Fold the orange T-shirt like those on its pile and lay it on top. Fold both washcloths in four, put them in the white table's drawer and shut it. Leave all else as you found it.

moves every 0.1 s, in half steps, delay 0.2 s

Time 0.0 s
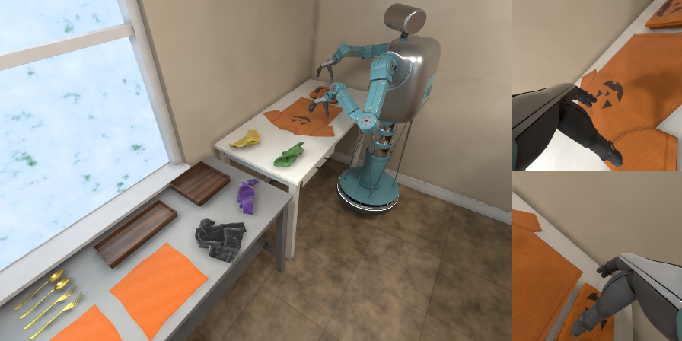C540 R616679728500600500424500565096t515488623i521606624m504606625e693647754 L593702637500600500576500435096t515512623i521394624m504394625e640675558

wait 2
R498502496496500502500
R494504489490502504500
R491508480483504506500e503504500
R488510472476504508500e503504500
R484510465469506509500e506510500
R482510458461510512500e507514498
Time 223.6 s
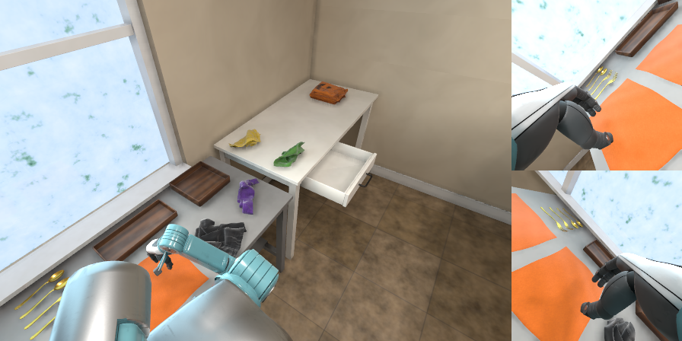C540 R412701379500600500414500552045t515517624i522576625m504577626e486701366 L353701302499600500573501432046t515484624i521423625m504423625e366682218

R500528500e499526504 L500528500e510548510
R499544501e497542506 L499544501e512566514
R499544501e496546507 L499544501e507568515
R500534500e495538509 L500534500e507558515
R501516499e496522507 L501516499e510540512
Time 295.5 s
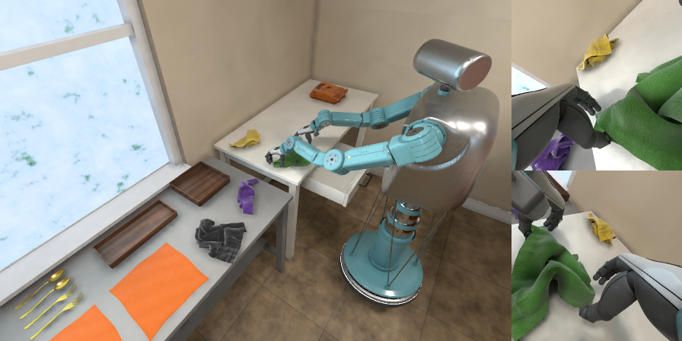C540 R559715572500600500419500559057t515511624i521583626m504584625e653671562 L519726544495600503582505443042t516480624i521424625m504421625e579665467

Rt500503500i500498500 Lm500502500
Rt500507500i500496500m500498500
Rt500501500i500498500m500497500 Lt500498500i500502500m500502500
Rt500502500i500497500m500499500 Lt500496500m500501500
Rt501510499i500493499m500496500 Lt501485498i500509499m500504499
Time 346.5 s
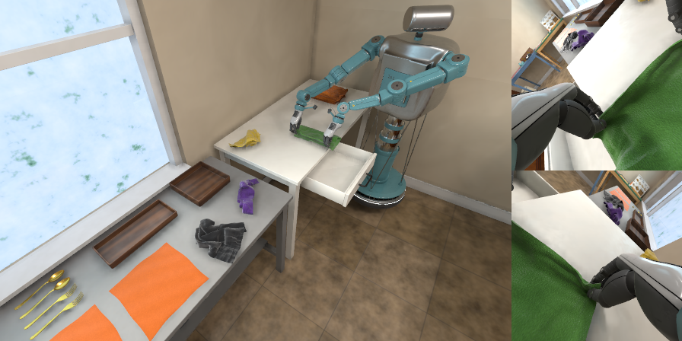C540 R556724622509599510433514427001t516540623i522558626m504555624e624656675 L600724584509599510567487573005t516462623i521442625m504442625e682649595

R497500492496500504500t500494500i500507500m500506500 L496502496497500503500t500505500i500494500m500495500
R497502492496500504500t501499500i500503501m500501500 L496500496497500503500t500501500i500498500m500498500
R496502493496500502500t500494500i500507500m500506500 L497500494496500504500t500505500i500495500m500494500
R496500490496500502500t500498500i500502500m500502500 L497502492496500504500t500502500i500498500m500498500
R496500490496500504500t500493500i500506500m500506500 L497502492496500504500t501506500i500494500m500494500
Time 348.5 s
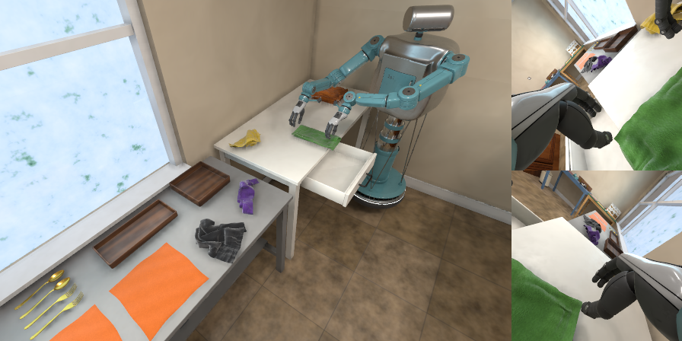C540 R555705618490599491430487429043t515518624i521576625m504576625e626667692 L601705582490599491569513571043t515482624i521424625m504424626e688649572

R507464507 L509464508
R506478506499500501500 L506478506499500501500
R501490501497500500500 L502490504499502501500
R500498500
L500500500500500500500
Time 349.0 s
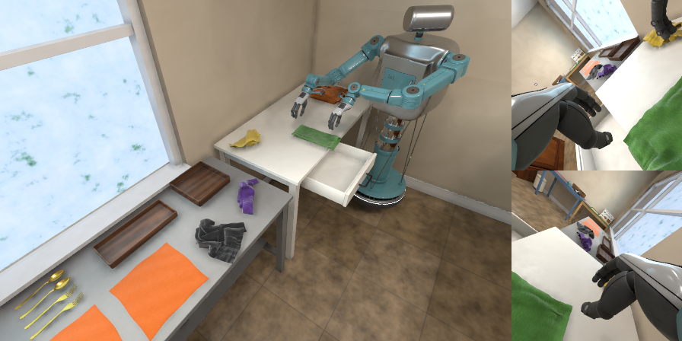C540 R558694620486598487430481431044t515518624i521576625m504577626e626668697 L604694585486598486570519569045t515483624i521424625m504423626e689646568

hold
B500501499
B500506493
B501516481
R501498499 B502528468
B503539455
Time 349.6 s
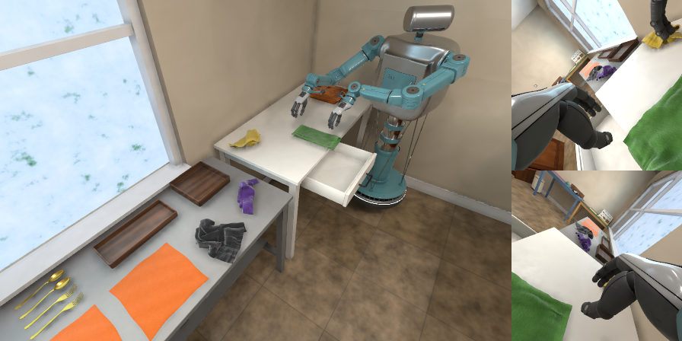C540 R558694622486598486429480432044t515518624i521576625m504577626e627668698 L604694586486598486571520568045t515483624i521424625m504423626e689646567

B504547445
B505554437
B505558432
B506561428
B506561428
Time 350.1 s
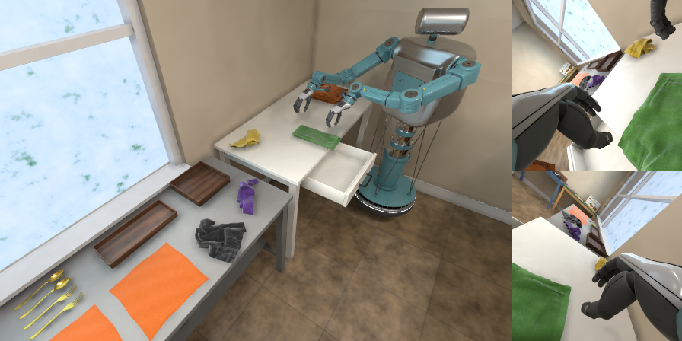C540 R565693635483598489417480448044t515518624i521576625m504577626e645668696 L603693591483598490583520552045t515483624i521424625m504423626e683646556

B506559430
B505555435
B505549442
B504541451
L499500501 B502532462
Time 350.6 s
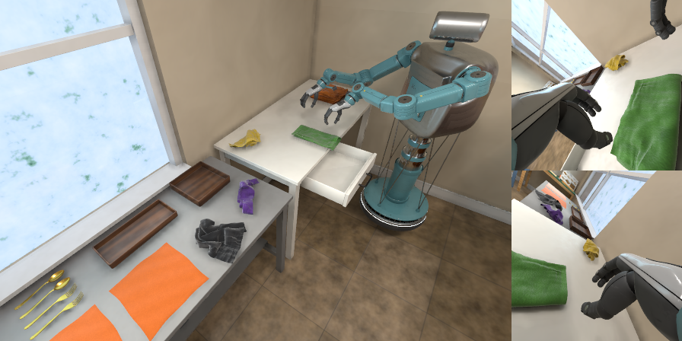C540 R578693649481598494406480472044t515518624i521576625m504577626e672668687 L602693597481598495594520528045t515483624i521424625m504423626e670646542

B501521475
B501510488
B501505493
B504510488
B508521476
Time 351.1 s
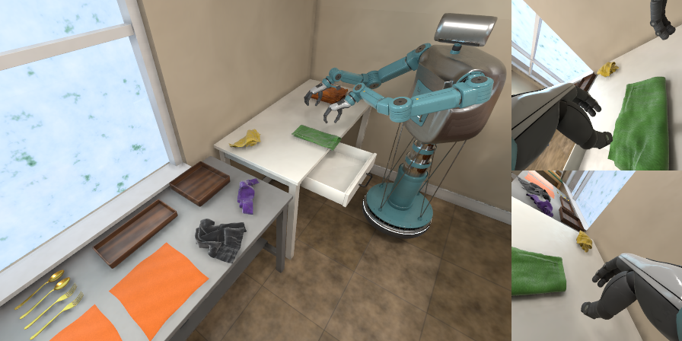C540 R583693655480598496404480482044t515518624i521576625m504577626e683668680 L602693600480598497596520518045t515483624i521424625m504423626e663646537

B511532464
B515541453
B518548444
B521553438
B523557433
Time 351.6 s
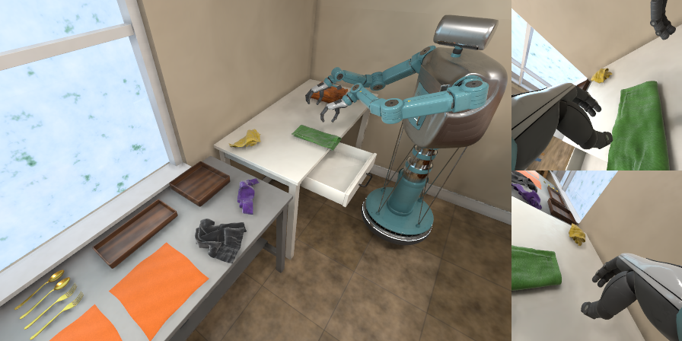C540 R587693660480598498402480495044t515518624i521576625m504577626e688668674 L599693603480598499598520505045t515483624i521424625m504423626e652646534

B524559430
B524560429
B524559431
B523556434
B521551439
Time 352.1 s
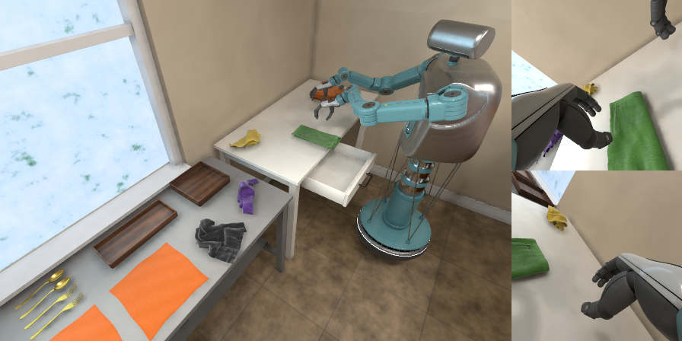C540 R595693669480598504404480521044t515518624i521576625m504577626e697668656 L592693611481598504596520479045t515483624i521424625m504423626e626646530

B518546446
B514539455
B511530464
B508520475
B504510487
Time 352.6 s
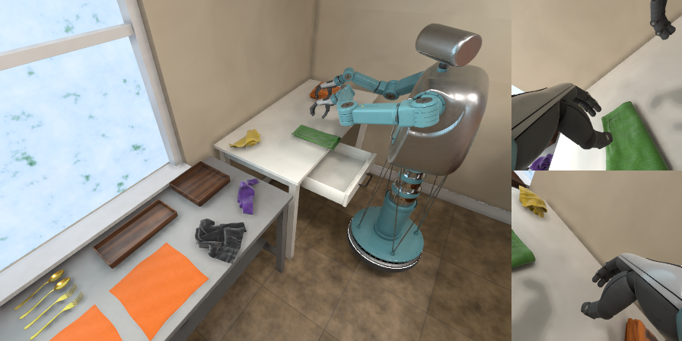C540 R603693674482598508411480540044t515518624i521576625m504577626e700668639 L587693618482598508589520460045t515483624i521424625m504423626e603646532

hold
hold
hold
hold
hold
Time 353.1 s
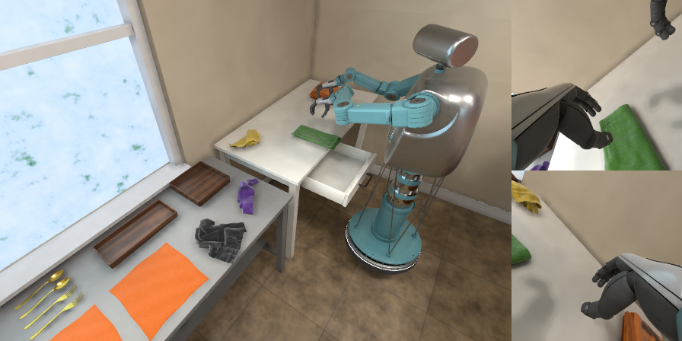C540 R605693675482598508412480543044t515518624i521576625m504577626e701668636 L588693620482598509588520456045t515483624i521424625m504423626e598646534

hold
hold
R500506500 L500506500e504520498
R500520500e497522497 L500520500e513562495
R500538500e496542499 L501538501e521598495
R499552501e496554499 L499552501e527610498
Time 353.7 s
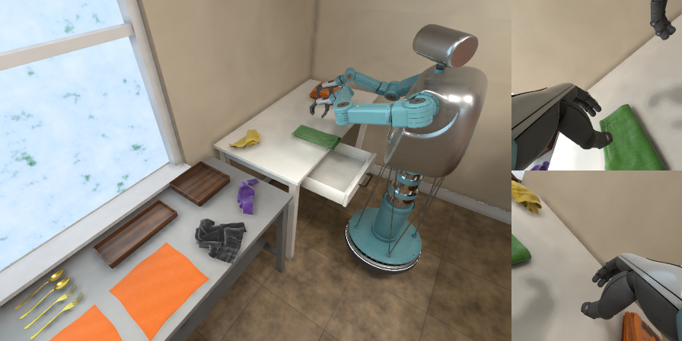C540 R605694675482598508412480543044t515518624i521576625m504577626e701669636 L587694620482598509588520456045t515483624i521424625m504423626e599647533

R499554501e497554500 L499554501500500500500e528606499
R500546500500500500500e499552501 L500548500e527594501
R500540500e497550503 L501542499e528588502
R500534500e499548504 L500534500e531584505
R500522500e497544509 L500520500e533576509
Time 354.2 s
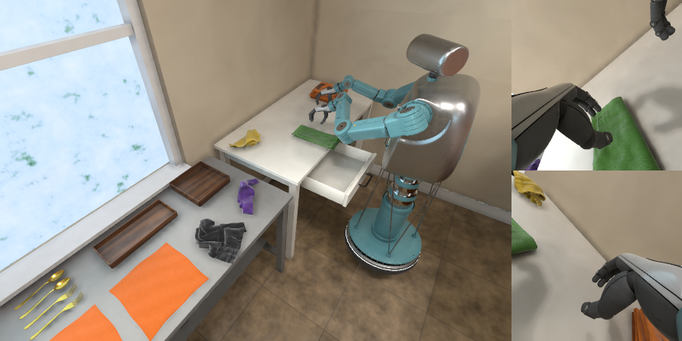C540 R605706675482598508412480543044t515518624i521576625m504577626e700682636 L587706620483598509588519456045t515483624i521424625m504423626e605674533

R501504501e499524504 Le530548506
hold
hold
hold
hold
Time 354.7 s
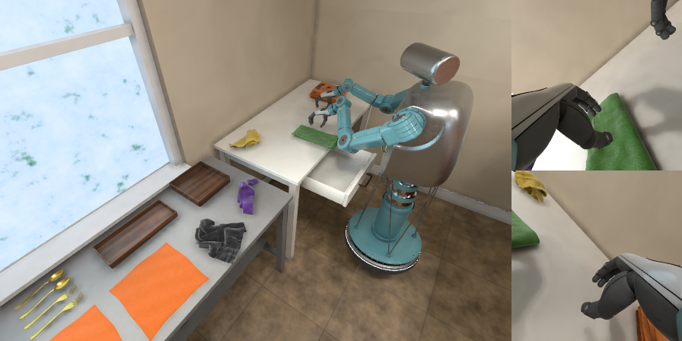C540 R605710676482598508412480543044t515518624i521576625m504577626e699690637 L587711620483598509588520456045t515483624i521424625m504423626e612689534

R502500486501498501500t501498500i500502500m500502500 L501500490501502501500t500501500i500499500
R506498467502496504500t501497500 L504496476503508506500m500499500e481510471
R510494446503494508500t500497500i500503500m500503500 L506492459504514507500i500499500e458510449
R511490428504492510500 L510492446506518508500t500501500i500499500e452514432
R515490409506490511500t500497500i500503500m500502500 L513490435507522510500i500499500e458522419
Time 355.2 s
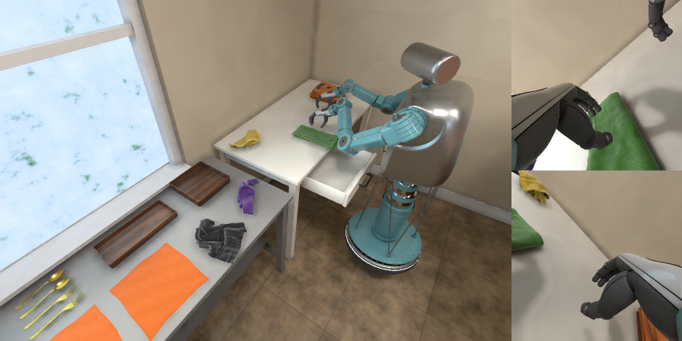C540 R606711672481598509412479542047t515516624i521578625m504578626e701692636 L588710618481598511586522454046t515483624i521423625m504423626e611690531

R520490398506490514500 L517490427509526511500t500501500i500499500m500499500e467524407
R523490395505490515500t500497500i500503500m500503500 L519490425509528514500t500501500i500499500
R523492395505488515500m500502500 L519492427509526514500t500502500i500499500
R523494403505488515500t500497500i500503500m500503500 L522494436510522512500i500499500
R525498413505490515500 L527498446510520512500
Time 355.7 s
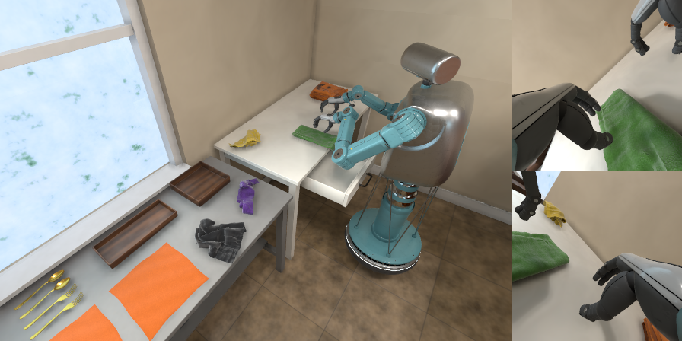C540 R610708648468594512412466533054t515513624i521581625m504581626e712701627 L591707601474594523572534439048t515484624i521422625m504421626e600695509

R528504424505494515500t500498500m500502500 L529504455510518512500
R531512430505494515500t500498500i500501500 L529512461512516511500e501502435
R531522430505494515500i500501500m500501500 L532520464513514510500e507504432
R534528430505494518500i500501500m500501500 L534528464514514511500e515504429
R535534431505494521500i500501500 L536534462517514511500e521504426
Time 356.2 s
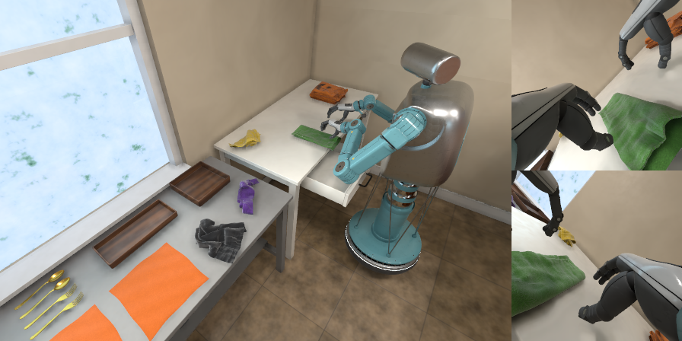C540 R616707625454588513416452524060t515509624i521584625m504584626e724709615 L598707587469587537555548432050t515486624i521421625m504421626e598697487

R537538433505494518500t500499500i500501500m500501500 L533536462517514511500
R534538436505494518500 L530538465516512510500
R533538443505494518500t500499500i500501500m500501500 L529538470516512510500
R528536450505496515500 L526536472514512508500
R523530458502496513500t500499500i500501500m500501500 L521532478510510507500
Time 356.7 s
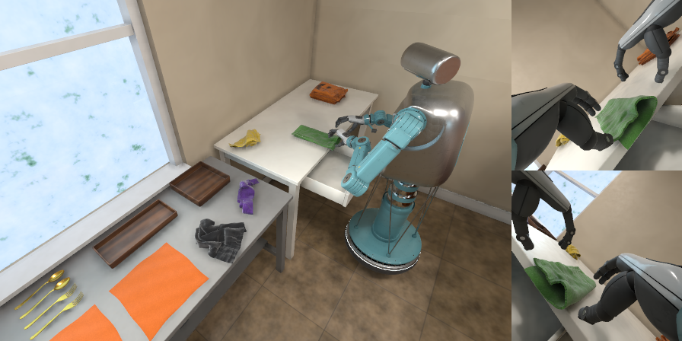C540 R625716607438577514425437517062t515508624i521585625m504585625e743711595 L607716578467577554541563434050t515486624i521421625m504421626e604698468

R516522471500498508500 L514522486509506505500
R511516483500498506500 L510516490
R505508491
L501502499500500500500
hold
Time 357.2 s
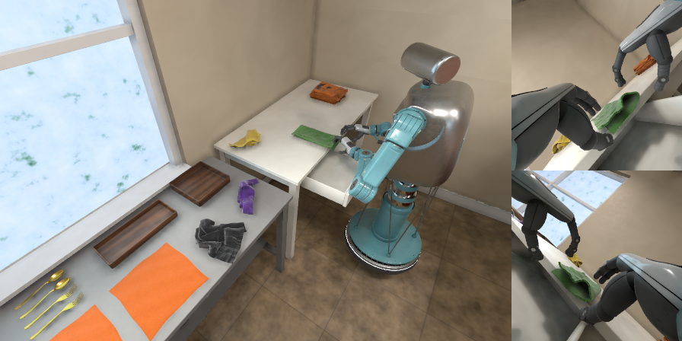C540 R630722597430570514431429514064t515507624i521586625m504586625e752708582 L612722573467570563532571438050t515486624i521421625m504421626e609698459

hold
R497504500t500499500i500501500m500501500 L499506504t500502500i500498500m500497499
R494508500t500498500i500502500m500502500 L499514507i500497500
R490510502 L499522510t500504500i500496500m500496500
R489512503t500498500i500502500m500502500 L499528513t500502500
R487512502 L496524516t501504500i500496500m500496500
